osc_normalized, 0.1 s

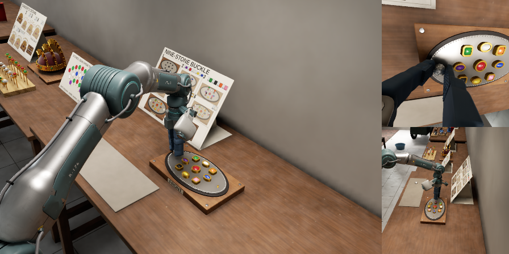R 712 107 59, -10 -16 -98, -46 -87 19, 24. Base. Camera -77 -452 785, 71 46 -54, 58 -81 7

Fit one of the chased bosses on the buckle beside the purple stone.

[0.000, 0.001, -0.012, 0.000, 0.000, 0.000, 0.74, 0.000, 0.000, 0.000]
